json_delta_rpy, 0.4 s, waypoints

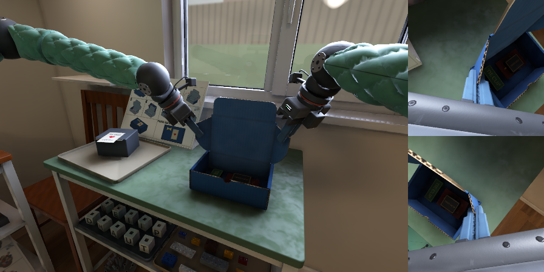R 839 -335 923, 24 36 -90, 83 -56 -1, 2. L 791 -89 899, 48 -38 -79, -61 -79 1, 2. Base. Camera 306 -401 1121, 80 48 -37, 52 -85 2

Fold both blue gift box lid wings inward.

{"right": {"position": {"x": -7.1, "y": 7.4, "z": -0.8}, "rotation": {"roll": -0.3, "pitch": -0.1, "yaw": -17.5}, "grip": 0.00}, "left": {"position": {"x": -5.4, "y": -12.3, "z": -0.7}, "rotation": {"roll": 0.4, "pitch": 0.2, "yaw": 17.7}, "grip": 0.00}, "base": {"forward": -0.1, "left": 0.0, "turn_left": 0.0}}
